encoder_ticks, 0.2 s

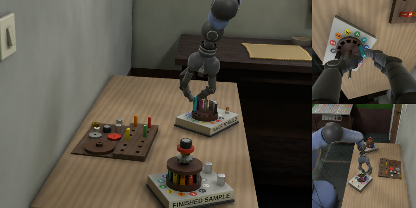R joints 131 20 -135 121 -64 11 -169, 684 -183 124, 14 -27 -95, 96 -20 20, 15, tips 0 -13 177, 15 11 179, -15 39 178. Torso joints 565. Base. Camera 788 1602 718, 2 -94 -33, -100 -3 4
3536,2279,514,3421,1318,2177,127,15,0,-13,177,15,11,179,-15,39,178,565,0,0,2048

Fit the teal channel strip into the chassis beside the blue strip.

3535,2281,512,3424,1320,2172,122,1,0,-11,176,15,5,177,-15,39,178,565,0,0,2048
